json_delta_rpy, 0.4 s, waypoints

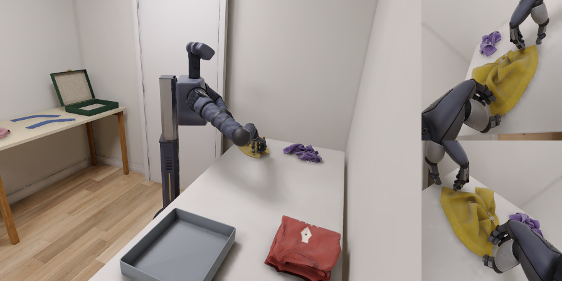R 447 -74 42, 5 5 -100, 70 71 7, 30, tips 15 24 124, 21 69 125, 4 70 126, -13 70 122, -27 72 110. L 371 135 41, 6 -1 -100, -98 16 -6, 30, tips 15 -24 124, 21 -69 126, 4 -70 125, -13 -70 122, -27 -72 109. Base. Camera 60 -1670 742, 5 93 -36, 100 -5 2

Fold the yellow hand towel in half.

{"right": {"position": {"x": 1.4, "y": -1.3, "z": -25.5}, "rotation": {"roll": 0.0, "pitch": 0.0, "yaw": -0.1}, "grip": 0.32, "thumb": {"thumb_x": 0.1, "thumb_y": -0.3, "thumb_z": 0.0}, "index": {"index_x": 0.0, "index_y": 0.5, "index_z": 0.1}, "middle": {"middle_x": 0.0, "middle_y": 0.2, "middle_z": 0.1}, "ring": {"ring_x": 0.0, "ring_y": -0.1, "ring_z": 0.0}, "little": {"little_x": 0.1, "little_y": -0.2, "little_z": 0.0}}, "left": {"position": {"x": 0.3, "y": -0.4, "z": -25.0}, "rotation": {"roll": 0.0, "pitch": 0.0, "yaw": -0.1}, "thumb": {"thumb_x": 0.2, "thumb_y": 0.1, "thumb_z": 0.2}, "index": {"index_x": 0.0, "index_y": -0.2, "index_z": 0.0}, "middle": {"middle_x": 0.1, "middle_y": 0.5, "middle_z": 0.5}, "ring": {"ring_x": 0.0, "ring_y": -0.3, "ring_z": 0.0}, "little": {"little_x": 0.1, "little_y": 0.2, "little_z": 0.0}}, "base": {"forward": 0.1, "left": 0.0, "turn_left": 0.0}}
